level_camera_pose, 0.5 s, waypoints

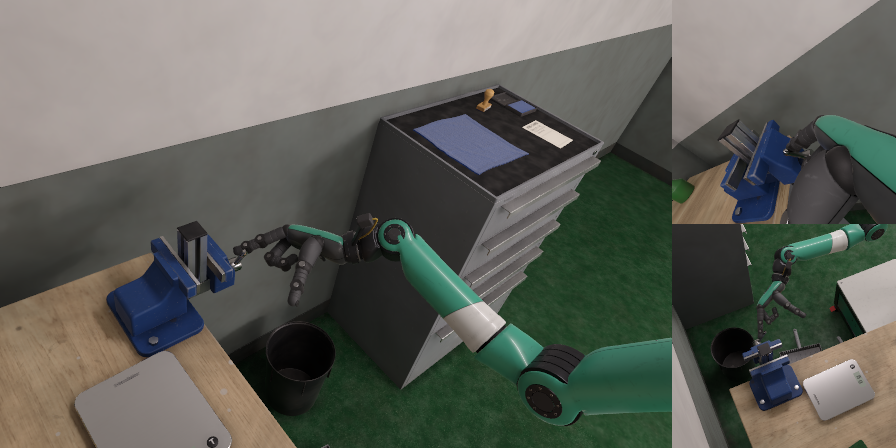R -12 706 658, -69 39 -61, -62 13 78, 111, tips 24 -38 140, 30 136 151, 8 50 80. Camera 1691, 12 64 76, 98 -18 0
R497676414431539439438513578111t500500500i500500500m500500500

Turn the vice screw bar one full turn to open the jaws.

R502696408432539438437513577108i500494502
